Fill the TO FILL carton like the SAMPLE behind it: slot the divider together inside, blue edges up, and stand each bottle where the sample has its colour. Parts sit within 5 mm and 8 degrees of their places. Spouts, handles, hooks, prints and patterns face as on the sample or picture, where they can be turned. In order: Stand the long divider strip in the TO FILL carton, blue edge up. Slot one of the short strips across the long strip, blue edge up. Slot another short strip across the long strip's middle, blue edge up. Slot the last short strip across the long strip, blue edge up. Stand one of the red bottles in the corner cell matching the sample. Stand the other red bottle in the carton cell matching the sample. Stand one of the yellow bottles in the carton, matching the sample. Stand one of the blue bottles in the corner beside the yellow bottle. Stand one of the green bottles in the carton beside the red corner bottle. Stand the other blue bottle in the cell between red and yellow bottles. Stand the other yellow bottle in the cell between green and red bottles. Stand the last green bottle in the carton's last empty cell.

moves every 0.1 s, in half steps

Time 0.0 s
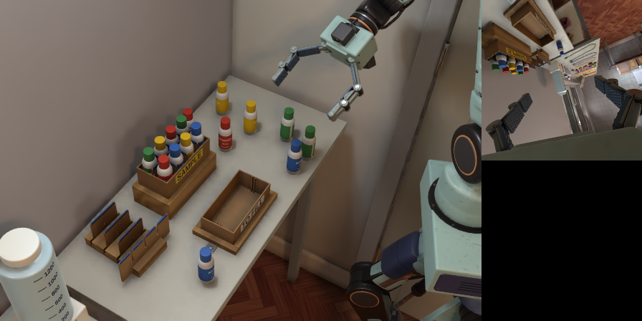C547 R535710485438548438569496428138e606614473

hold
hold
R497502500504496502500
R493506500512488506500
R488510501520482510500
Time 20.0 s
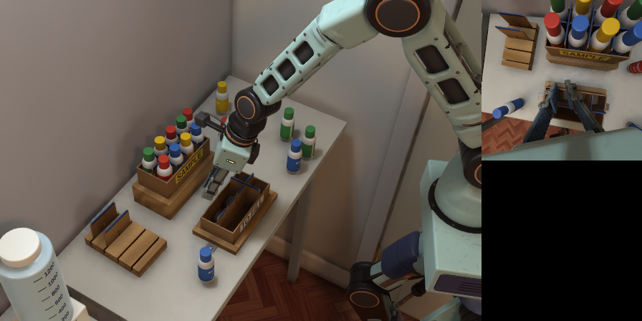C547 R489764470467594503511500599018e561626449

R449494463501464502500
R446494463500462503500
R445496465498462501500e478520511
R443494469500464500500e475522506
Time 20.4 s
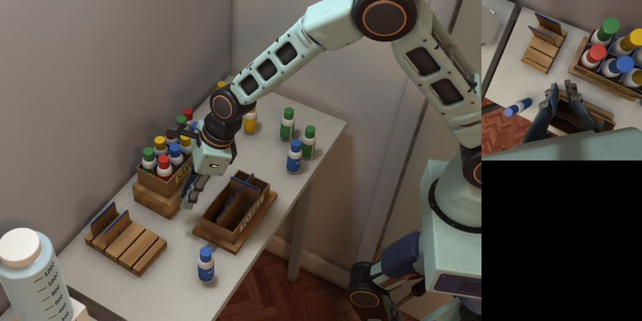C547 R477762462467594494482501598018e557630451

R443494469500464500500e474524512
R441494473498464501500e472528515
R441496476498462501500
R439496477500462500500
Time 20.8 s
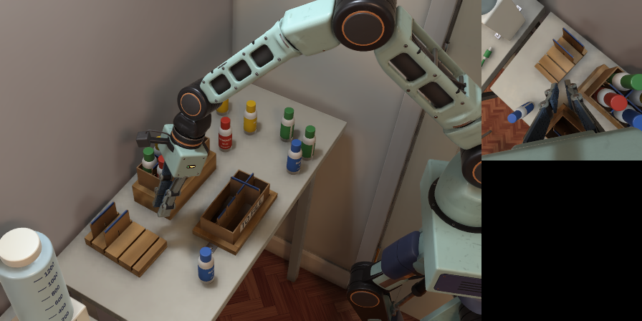C547 R464761456470594484455501589018e551636453

R438494483501464502500
R437494481500464503500
R437494484498464501500
R437494484498464501500
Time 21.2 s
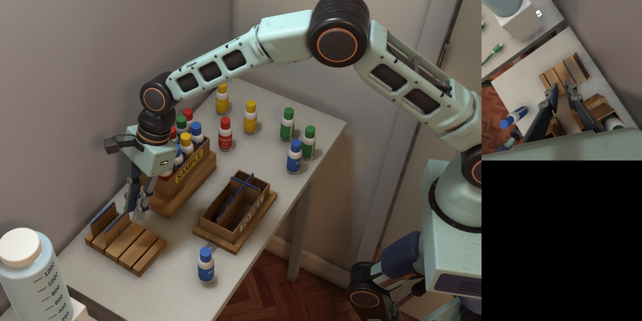C547 R450760452476594476432501574018e543647456

R437496484498464501500
R443496482500468503500
R453496487501474502500
R473496493501484502500
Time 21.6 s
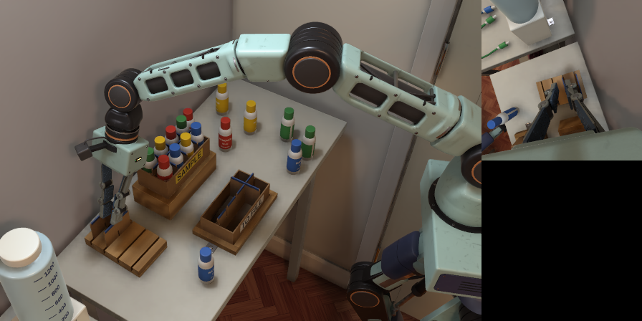C547 R438759449481594471418501557018e534662458

hold
R500498500
hold
hold
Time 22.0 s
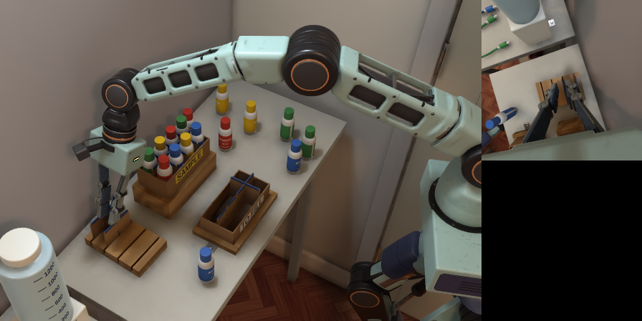C547 R438759449481594471417500556018e534663458

hold
R498516497500500500503
R495532494500498500500
R495542494
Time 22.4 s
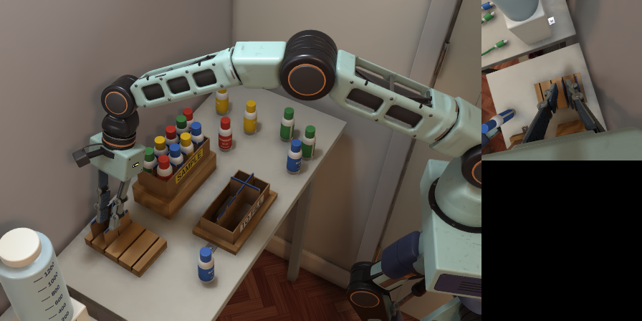C547 R437763448481594471417500555021e533666458

R496538498
R499532498
R499528498
R500516500
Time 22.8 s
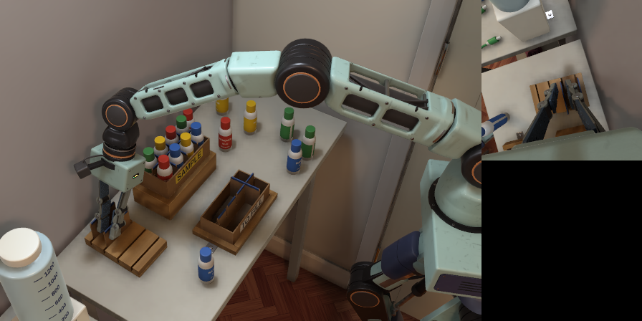C547 R437770448481594471417500555021e531670458

R500504500500498500500
hold
hold
R500502500500500500479
hold
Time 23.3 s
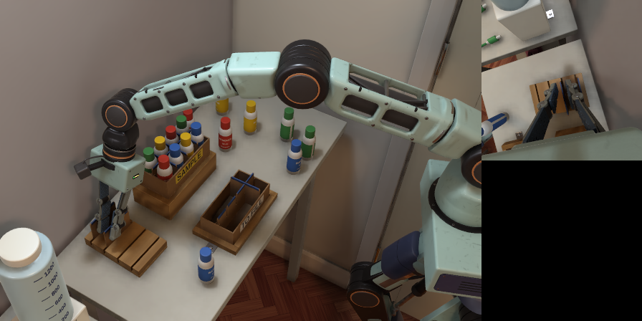C547 R437770448481594471416500555021e531671458

R500500500
hold
hold
hold
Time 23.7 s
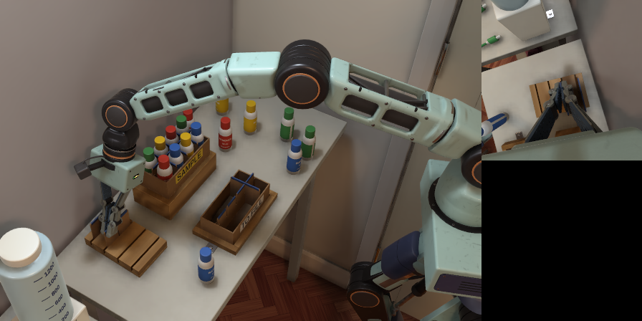C547 R437770448481594471416500555001e531671458

hold
hold
hold
hold
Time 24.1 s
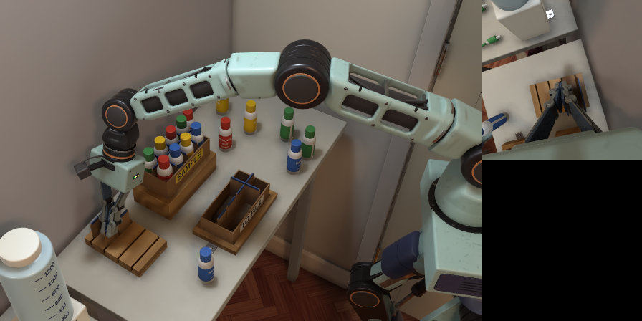C547 R437770448481594471416500555001e531671458

R500474500
R501446502500502500500
R511436505500508500500
R520444508500514500500
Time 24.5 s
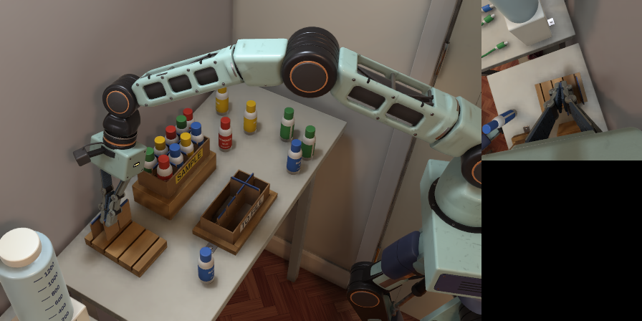C547 R439760448480594471419500558001e533664458

R531458515500522500500
R543474518499530498500
R550486521499536498500
R551492523500536500500
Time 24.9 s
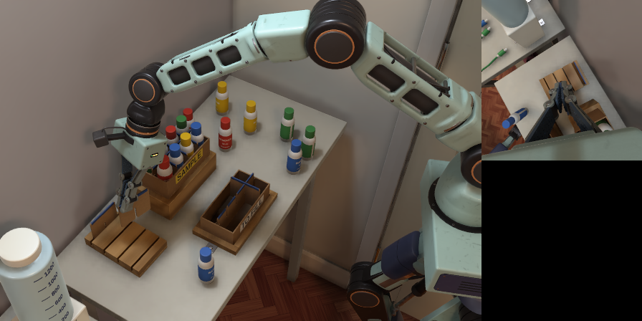C547 R448754452474594476434501575001e542648457

R552494521500536500500
R554494523500536497500
R552494521500534497500e534458475
R551494523500534500500
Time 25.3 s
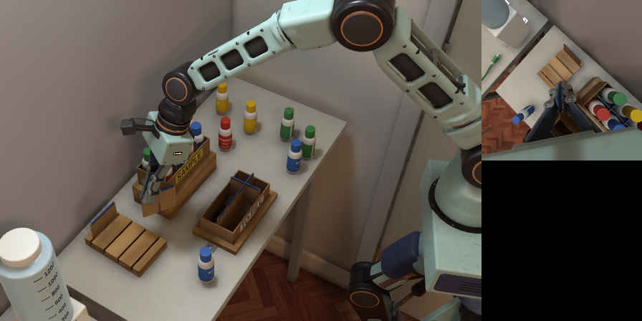C547 R460753457469594484457501590001e550637454

R551494523500536500500
R551494523500536497500
R550494521500536497500
R550494521500536500500
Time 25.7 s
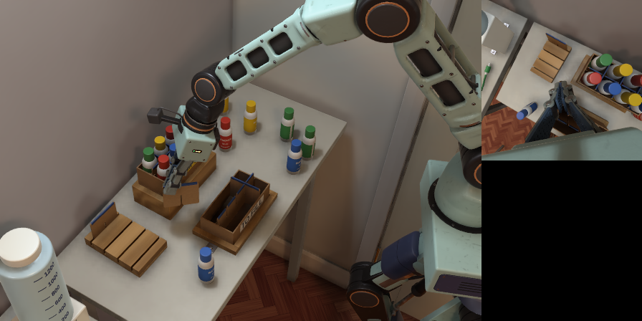C547 R471752462466594493483501599001e558629450

R551494523500534500500
R552494521500534497500
R550494521500536497500
R550494521502536499500
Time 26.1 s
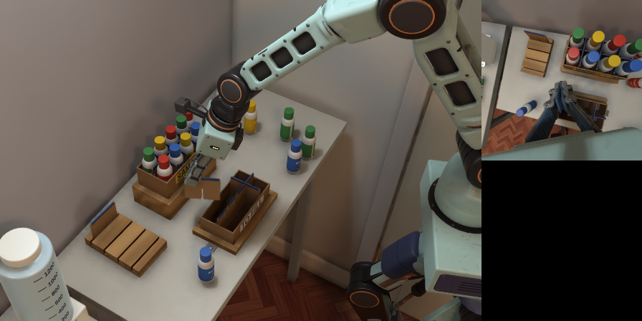C547 R482751467466594503510501599001e565623445

R551496523500536500500
R551494523500536500500
R550494521499534498500
R550496521500534497500
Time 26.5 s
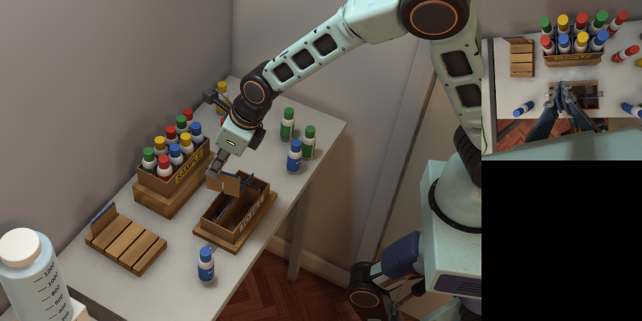C547 R493749472468594511536501593001e571620439

R544496520502532499500
R536496516502526499500
R521498509500514500500
hold
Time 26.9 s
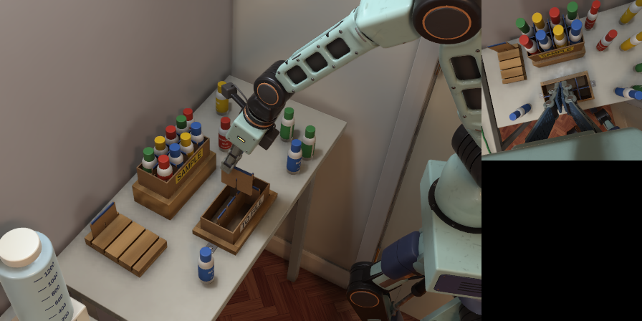C547 R500749475470594516550501587001e574618435

hold
R497500500500500497500
R500500500
R500500500500500500500
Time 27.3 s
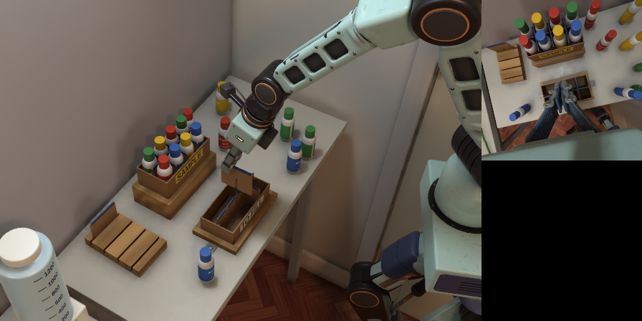C547 R500749475471594517550500586001e573618434

hold
R500502500
R498516501
R498530501
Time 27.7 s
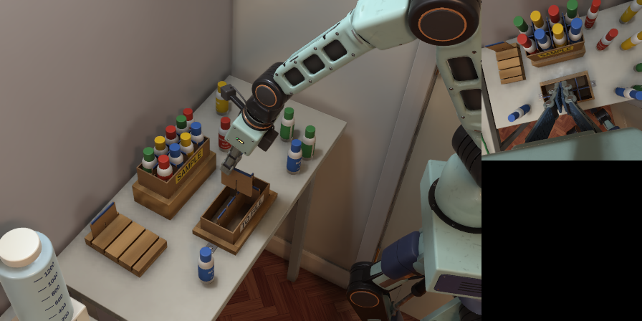C547 R500751475471594517550500586001e572619435

R498532501
R500528500
R502530499
R500534500
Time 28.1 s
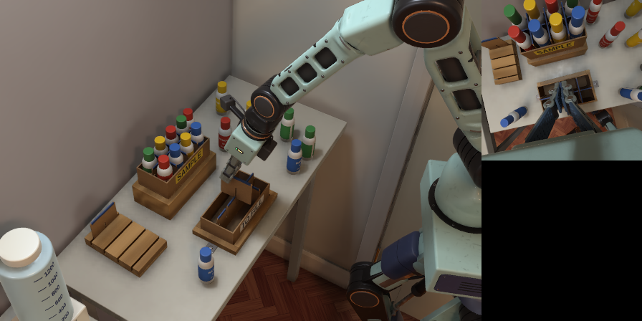C547 R500758475471594516550501586001e568621437

R498542501
R498550501
R500550500
R500546500
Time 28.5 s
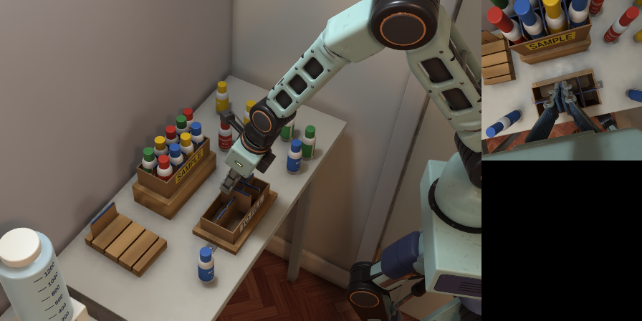C547 R500767475471594516551500586001e562625441

R498538501
R498528501
R498514501
hold
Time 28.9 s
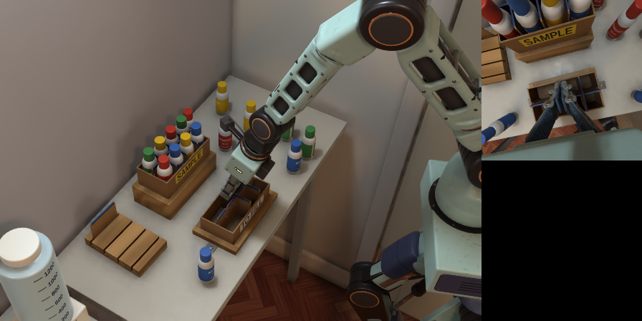C547 R500771475471594516550501586001e558628444

R500506500501500502500
hold
hold
R500506500501500502512
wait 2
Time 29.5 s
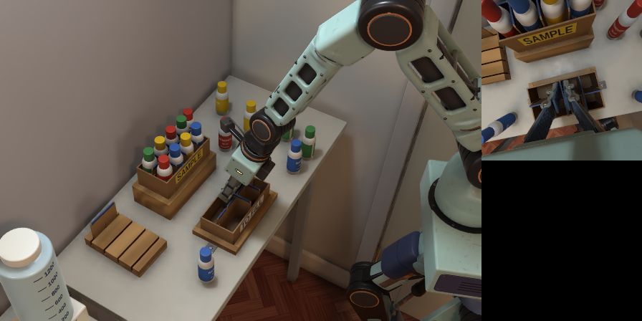C547 R500772475471594516550501586016e558628444

R498502501
hold
hold
R500472500
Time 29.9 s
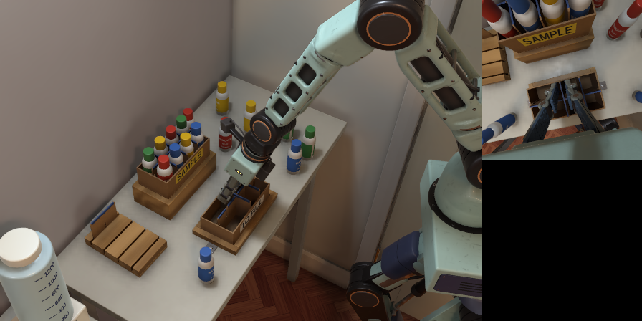C547 R500772475470594517550501586018e558629445

R499446498500498500500
R490442493500486500500
R478456486500472500500
R460474479500466500500
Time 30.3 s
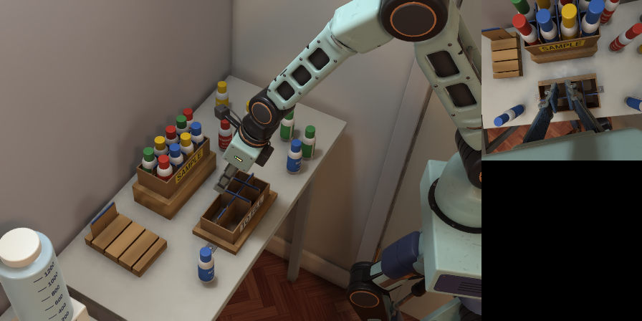C547 R496761473468594512538501593018e565623443

R447490471500464500500
R444498467500462500500
R445500468500462500500
R443498469500464500500e477518516
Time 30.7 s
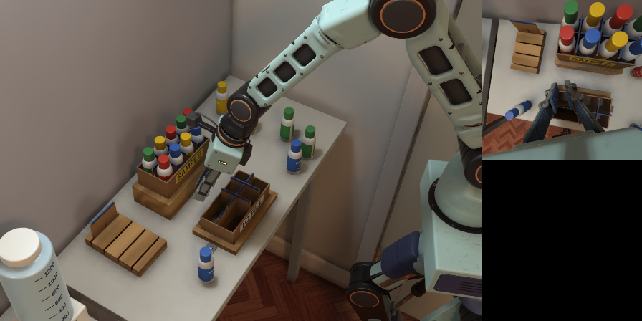C547 R484760466466594503510500599018e562625447

R442498471500464500500e476520518
R440500472498462501500e475522523
R441500476498462501500e473526527
R439498477498462501500
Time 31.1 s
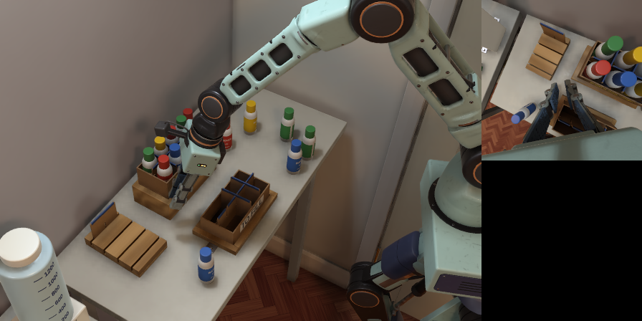C547 R471760460467594493482501598018e556631451

R438498478500464500500
R436498482500464500500
R435500485500464503500
R434498491500462503500
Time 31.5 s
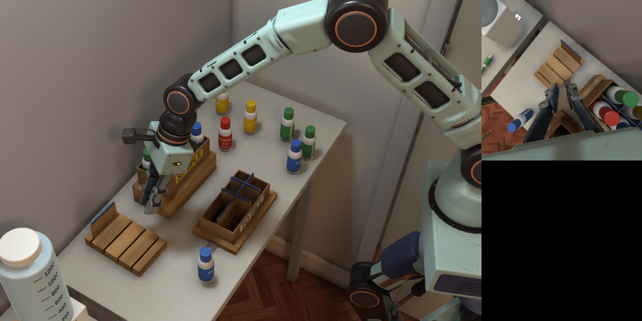C547 R457759456470594484455501590018e549639456

R434498491498462501500
R433500492500462500500
R434500494501464502500
R432498495500464503500
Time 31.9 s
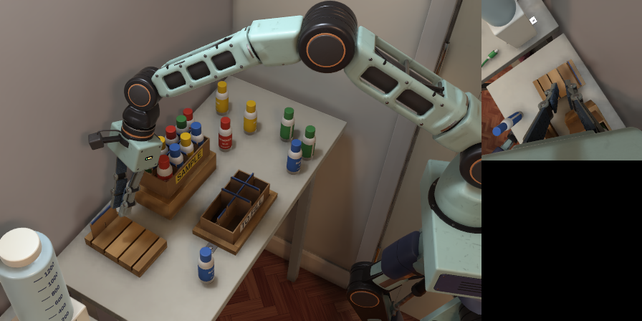C547 R442759454475594476432501573018e539653461

R433498496498464501500
R439500497498468501500
R449498497500474503500
R470496497500484503500
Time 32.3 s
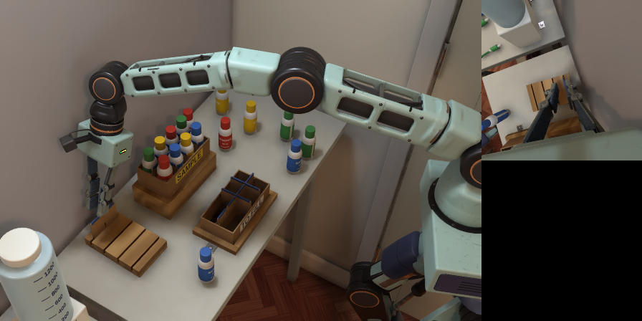C547 R431759454481594470417501556018e530677461

hold
hold
hold
hold
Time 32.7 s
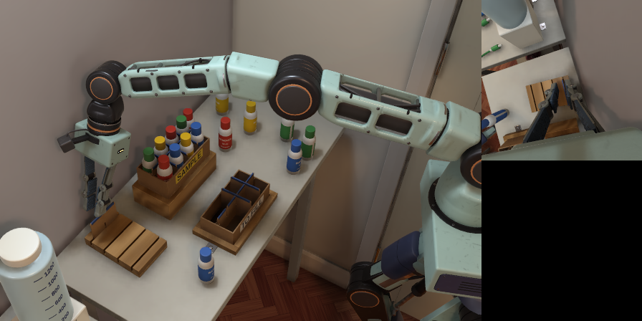C547 R430759454481593470417501555018e529681461

R498500501
R497506500501500502503
R496520498
R496532495
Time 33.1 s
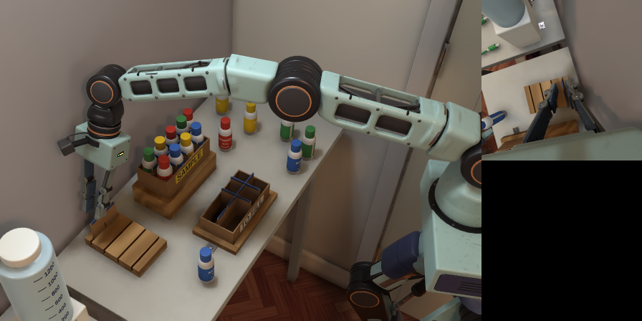C547 R429762454480593470417500555021e529681461

R496540495
R498538497
R497532500
R500524500
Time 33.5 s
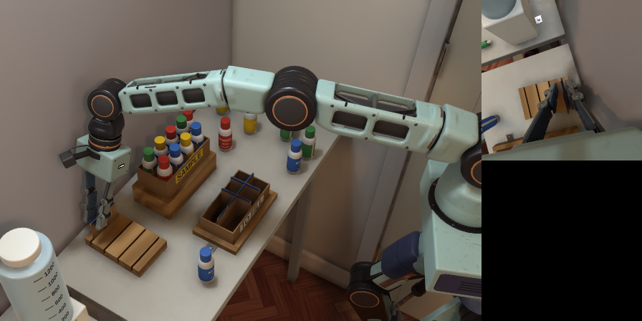C547 R429769453481593470417500555021e528687460

R500512500
hold
R500500500
hold
R500500500500500500479
hold
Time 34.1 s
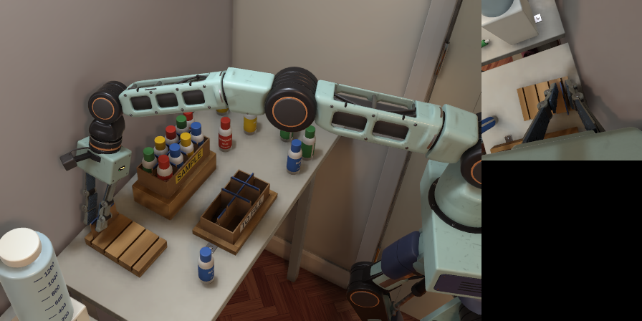C547 R429770453480593470417500555019e528687460

hold
hold
hold
hold
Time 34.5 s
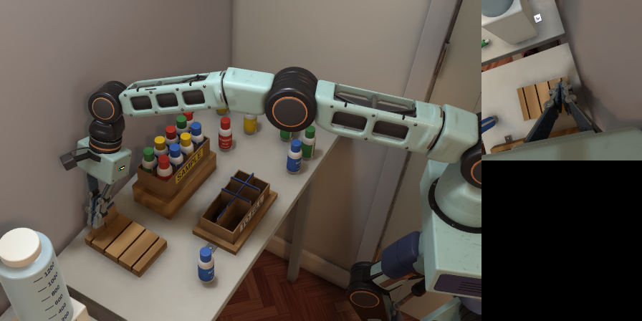C547 R429770453480593470417500555001e528687460

hold
hold
hold
hold
R500474500
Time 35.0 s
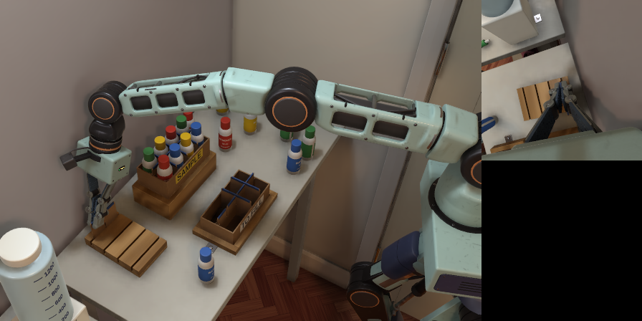C547 R429770453480593470417500555001e528687460

R501448502
R512438503500506500500
R526452506499514498500
R540466508499524498500
